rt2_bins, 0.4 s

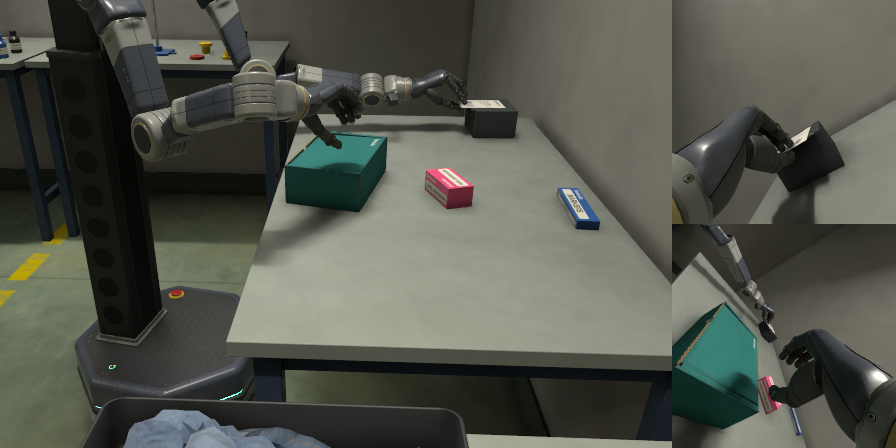R 541 -224 955, 47 45 -76, 6 85 53, 44, tips 15 17 125, 21 76 125, 4 76 125, -13 77 121, -28 79 109. L 734 332 881, 80 19 -57, -56 -14 -82, 4, tips 15 -35 125, 21 -53 126, 4 -54 126, -12 -52 122, -27 -57 109. Base. Camera 793 -1307 1299, -21 88 -44, 97 24 1

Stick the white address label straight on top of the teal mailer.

0 128 128 128 128 128 128 137 128 128 128 128 128 128 128 128 128 128 128 128 128 128 128 128 128 128 128 128 128 255 129 119 124 127 133 126 128 131 127 128 131 127 128 133 128 128 128 128
